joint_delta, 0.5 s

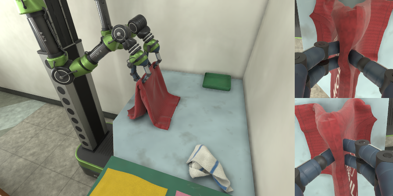R joints -24 -2 127 -16 -88 -159, 449 -88 252, 0 0 -100, -100 2 0, 4, tips 0 -16 144, 12 4 145, -12 5 146. L joints -26 -2 126 -15 -87 -160, 452 75 252, 0 0 -100, 100 -2 0, 2, tips 0 11 143, 12 -8 144, -12 -8 145. Torso joints 748. Base. Camera 769 -734 676, -33 73 -60, 93 37 -6

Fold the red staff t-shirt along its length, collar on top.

R487492540492466501496t500530483i500476486m500474485 L486492540492466502498t500471482i500522488m500524487 B500500500
